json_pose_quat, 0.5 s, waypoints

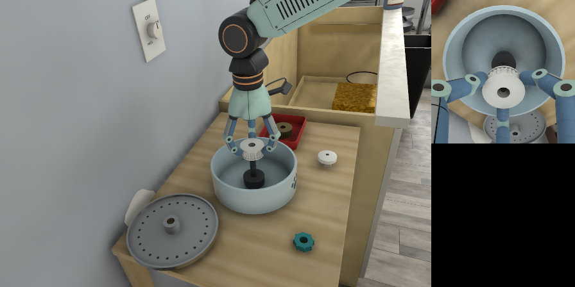R 471 4 960, 1 0 -100, -45 89 -1, 47, tips 0 -31 146, 28 16 146, -28 16 146. Base. Camera 186 500 1373, 51 -65 -57, -83 -54 -13
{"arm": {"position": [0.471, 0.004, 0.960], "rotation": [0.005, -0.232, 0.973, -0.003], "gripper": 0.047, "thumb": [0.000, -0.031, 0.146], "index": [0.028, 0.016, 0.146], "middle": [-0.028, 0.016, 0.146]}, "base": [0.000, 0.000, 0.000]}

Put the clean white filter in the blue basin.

{"arm": {"position": [0.470, 0.004, 0.898], "rotation": [0.002, -0.232, 0.973, 0.002], "gripper": 0.034, "thumb": [0.000, -0.015, 0.141], "index": [0.008, 0.004, 0.138], "middle": [-0.008, 0.004, 0.138]}, "base": [-0.001, 0.000, 0.000]}
